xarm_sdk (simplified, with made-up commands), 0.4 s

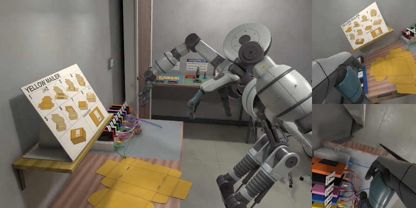R 687 -541 168, 44 85 -28, -25 -19 -95, 23, tips 24 28 133, 25 89 135, 8 54 93. L 458 448 479, 0 0 -100, -100 0 0, 119, tips 21 14 152, 30 -130 154, 6 -130 154. Base. Camera 748 1271 825, -9 -93 -35, -100 9 2
right.set_servo_cartesian([686.9, -541.4, 168.0, -106.7, 7.6, -29.7])
right.set_gripper_position(166)
right.move_thumb(24.0, 27.8, 133.4)
right.move_index(24.9, 88.6, 134.9)
right.move_middle(8.0, 54.3, 92.9)
left.set_servo_cartesian([457.6, 448.4, 479.2, 180.0, 0.1, -89.7])
left.set_gripper_position(850)
left.move_thumb(21.4, 13.5, 151.9)
left.move_index(29.9, -129.6, 153.6)
left.move_middle(5.8, -130.1, 154.5)
base.move(0.0, 0.0, 0.0)

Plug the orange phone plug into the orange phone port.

right.set_servo_cartesian([609.3, -535.0, 211.8, -115.0, 5.0, -30.2])
right.set_gripper_position(167)
right.move_thumb(24.2, 27.7, 133.9)
right.move_middle(8.5, 54.2, 92.6)
left.set_servo_cartesian([457.9, 449.0, 478.9, 180.0, 0.1, -89.7])
